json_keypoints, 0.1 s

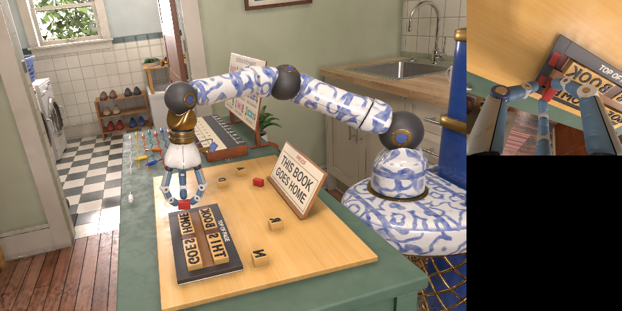R 634 3 67, 12 -1 -99, 3 100 0, 28, tips 0 -19 145, 21 9 146, -22 10 146. Base. Camera 645 862 480, -16 -92 -35, -97 21 -11
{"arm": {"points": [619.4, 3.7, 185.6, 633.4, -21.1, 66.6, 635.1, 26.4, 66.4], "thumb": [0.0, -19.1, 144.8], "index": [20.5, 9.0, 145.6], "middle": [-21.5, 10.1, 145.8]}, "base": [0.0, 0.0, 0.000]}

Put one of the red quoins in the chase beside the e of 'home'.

{"arm": {"points": [624.3, 0.3, 175.6, 641.5, -17.2, 57.0, 640.9, 15.8, 56.6], "index": [14.8, 8.2, 143.7], "middle": [-15.7, 9.1, 144.4]}, "base": [-0.1, -0.1, 0.000]}
